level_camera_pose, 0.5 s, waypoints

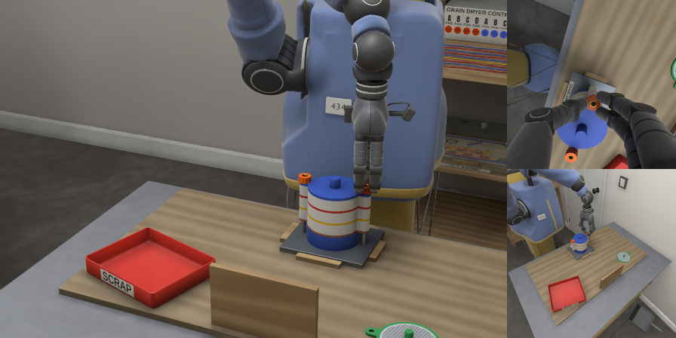R 221 700 1505, 0 100 0, -13 0 -99, 13, tips 0 -18 176, 15 17 178, -15 18 179. Base. Camera 874, 0 41 91, 100 1 0
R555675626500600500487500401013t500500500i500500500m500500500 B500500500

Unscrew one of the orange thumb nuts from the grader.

R555673626500600500487500401001t500513495i500489496m500487495
